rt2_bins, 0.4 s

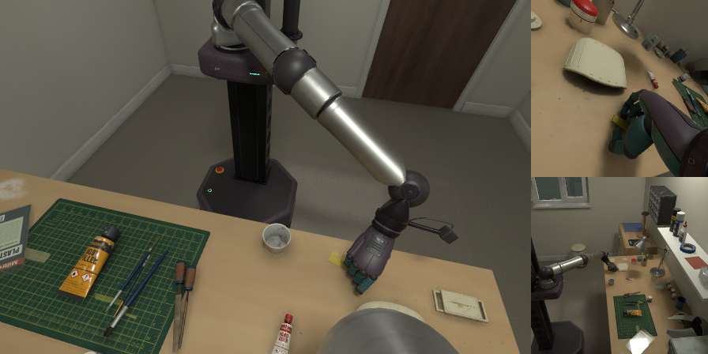R 612 470 -4, 0 0 -100, 91 -41 0, 16, tips 17 25 107, 17 69 107, 6 44 74, -10 40 66, -21 39 60. Camera 928 297 632, -66 -14 -73, -23 97 1

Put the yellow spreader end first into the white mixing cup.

0 128 128 128 128 128 128 231 128 132 128 129 124 128 128 128 128 128 128 128 128 128 128
